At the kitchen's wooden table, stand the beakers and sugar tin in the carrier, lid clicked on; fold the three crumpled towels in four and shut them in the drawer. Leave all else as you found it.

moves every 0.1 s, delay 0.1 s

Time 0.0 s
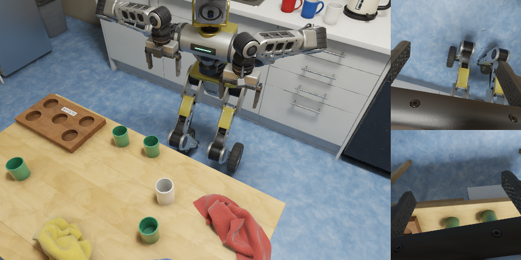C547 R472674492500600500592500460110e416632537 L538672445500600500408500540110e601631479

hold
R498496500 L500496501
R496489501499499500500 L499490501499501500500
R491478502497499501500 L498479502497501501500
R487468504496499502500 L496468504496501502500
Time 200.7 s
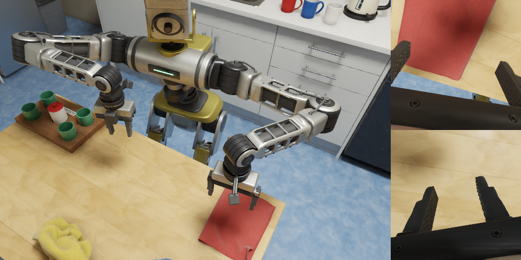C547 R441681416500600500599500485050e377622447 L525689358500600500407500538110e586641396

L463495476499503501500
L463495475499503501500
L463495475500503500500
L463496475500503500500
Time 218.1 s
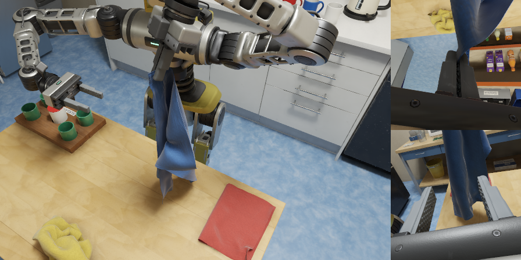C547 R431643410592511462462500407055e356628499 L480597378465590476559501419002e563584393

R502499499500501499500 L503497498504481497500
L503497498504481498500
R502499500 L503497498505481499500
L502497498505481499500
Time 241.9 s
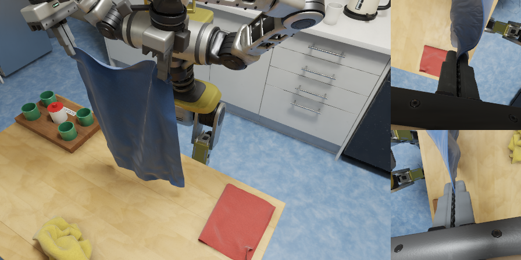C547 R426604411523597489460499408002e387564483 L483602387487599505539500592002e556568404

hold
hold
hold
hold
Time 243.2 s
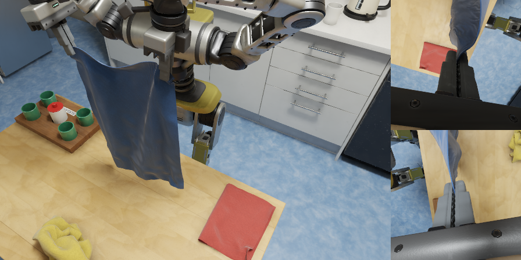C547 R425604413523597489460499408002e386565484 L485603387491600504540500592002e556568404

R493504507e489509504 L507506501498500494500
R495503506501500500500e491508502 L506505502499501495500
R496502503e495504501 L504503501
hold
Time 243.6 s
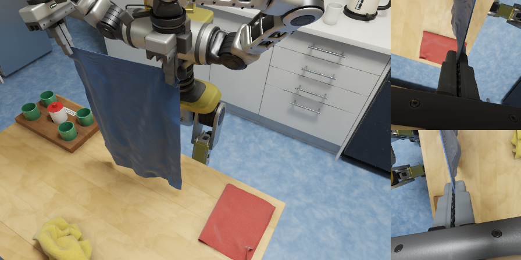C547 R422606416523597490460500408002e381569486 L488606388500600501540499591002e556567405

hold
hold
hold
hold
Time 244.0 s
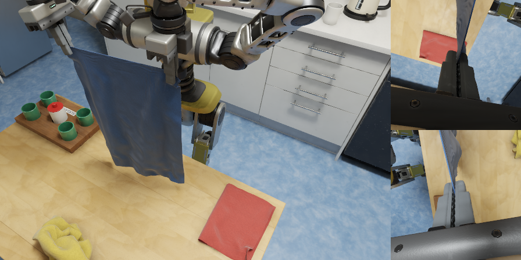C547 R422606416523597490460500408002e381569486 L488606387500600501540499591002e556567405

hold
hold
hold
hold
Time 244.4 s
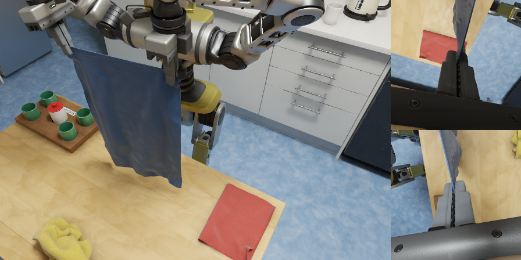C547 R422606416523597490460500408002e381569486 L488606387500600501540500591002e556567405

hold
hold
hold
hold
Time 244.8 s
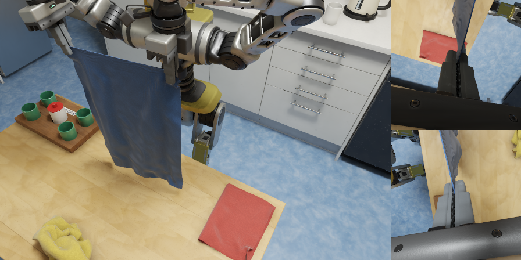C547 R422606416523597490460500408002e381569486 L488606387500600501540499591002e556567405

hold
hold
hold
hold
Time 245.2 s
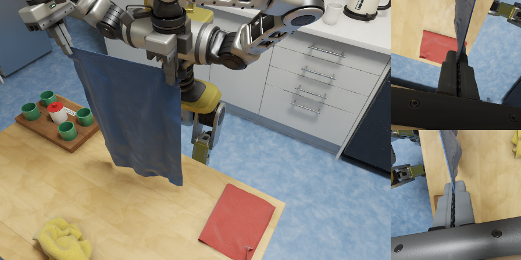C547 R422606416523597490460500408002e381569486 L488606387500600501540499591002e556567405

hold
R502501503 L501501502
R504501505e495504501 L503501505
R506502508e493506502 L506502509499500500500
R507503511e494506503 L507503511
R510503513500500499500e493507504 L509504514
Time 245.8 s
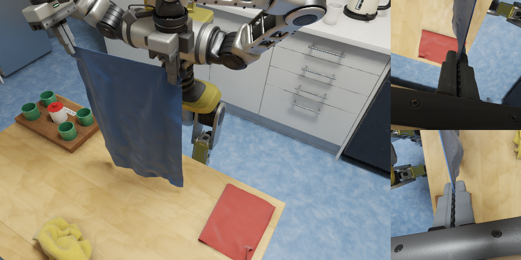C547 R424607418523597490460500408002e379570486 L490607390500600500540500592002e559568406

R511504515e492508503 L510504515
R511506513e493507502 L509505513500499500500
R508507509e494506500 L506507508
R504508500e494507494 L502509499
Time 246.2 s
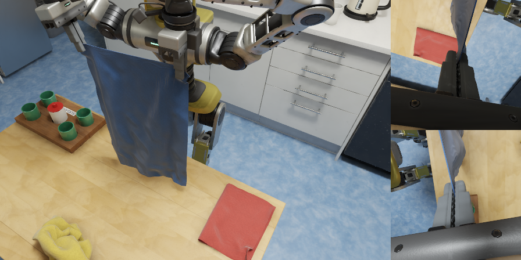C547 R429609424524597490460500408002e376573487 L493609396500600499539501592002e564569408

R499510491 L498511491
R495512484 L494512485
R492512480 L492512481
R491513479 L491512479
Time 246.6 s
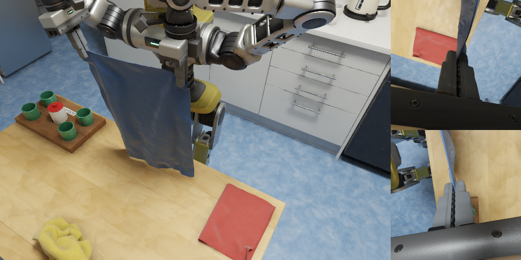C547 R428613421524597490460501408002e374575484 L493613392500600500539500592002e563570406

R491513479 L491513478
R492513479 L492513479
R492513480 L492513480
R491513480 L492513480
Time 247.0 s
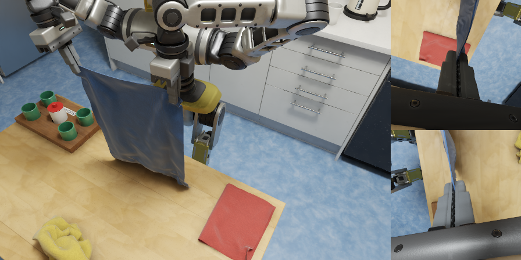C547 R424619412524597490460501408002e374577478 L489619383500600500539500592002e558571401

R491513480e502502489 L491514480
R492514480 L492514480
R492514480 L492514480
R492514480 L492513480
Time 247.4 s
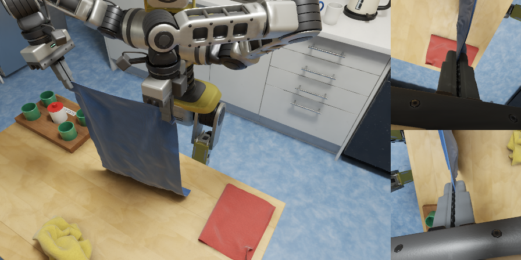C547 R420625403524597490460501408002e374579472 L485625375500600500539500592002e553574397

R492514480 L492514480
R492515481 L492515481
R493516482 L493516482
R493517483499500500500 L493517484
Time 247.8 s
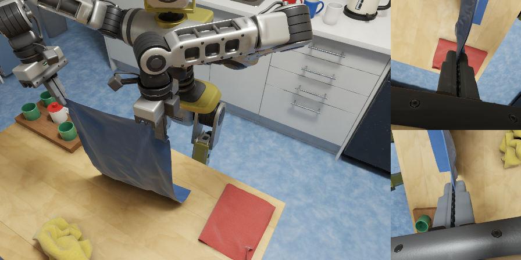C547 R416632393524597490460501408002e375583464 L481632365500600500539500592002e547577391

R494519485 L494519485
R494520486e501506490 L495520486
R494521487 L495521487
R495521487 L494522487
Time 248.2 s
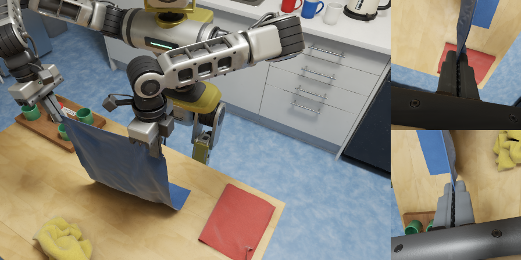C547 R413640387524596490460500408002e375586460 L478640359500600500539500592002e543581387

R495522487 L494522487
R495522487 L495521487e490507494
R495522488 L495521487
R494521487 L494521488
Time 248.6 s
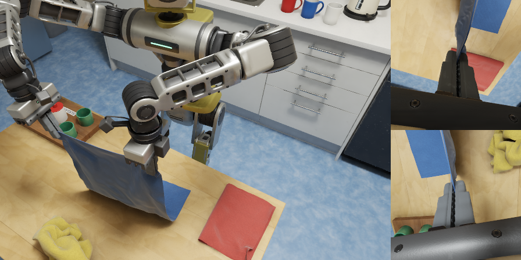C547 R411649382524596490460500408002e375590456 L476649354500600500539500592002e540584385

R494521487 L495522487
R495522487 L495522487
R495522487 L495521487
R495521487 L495521487e491516492
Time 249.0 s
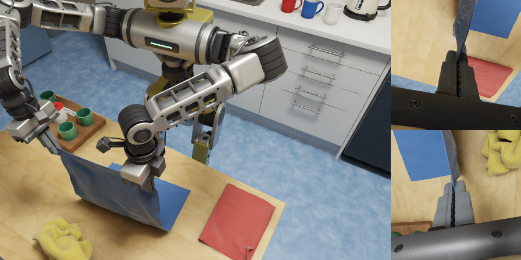C547 R409658376524596490460500408002e376595451 L473659348500600500539500592002e536589382

R494521487e505510488 L495521487e493520491
R495521487 L495521487e492519492
R495521488 L495521488e490515494
R495520489 L495520489e489514495
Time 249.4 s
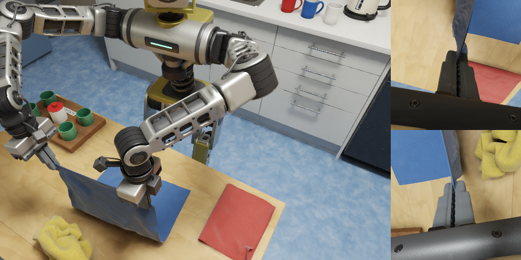C547 R406669370524596490460500408002e378602444 L471669342500600500539500592002e530598378

R495518489 L495518489
R496515491 L496515490
R497512493 L497512492
R498509495 L498509495
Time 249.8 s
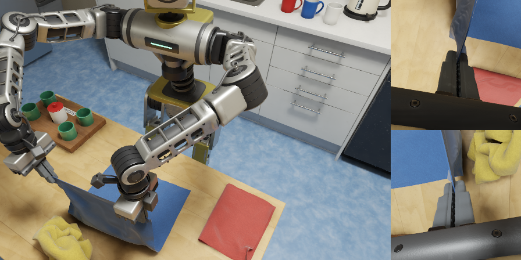C547 R404676365524596490460500408002e380607440 L469677337500600500539500592002e526604376

R499506496 L499506496
R499503497 L499503498
R500501499
hold
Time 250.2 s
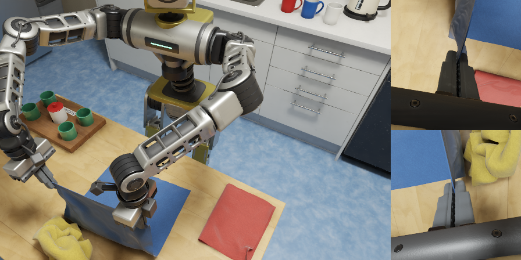C547 R404679364524596489460500408002e381608439 L468679336500600500539500592002e525605376

hold
hold
hold
hold
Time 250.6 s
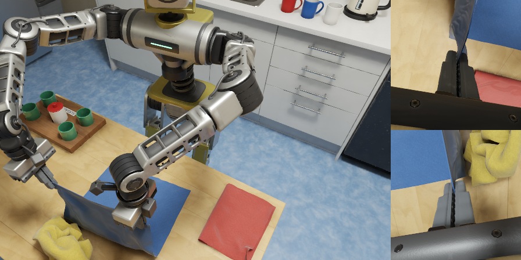C547 R404679364524596489460500408002e381608439 L468679336500600500539500592002e525605376

hold
hold
hold
R501499504 L502500503
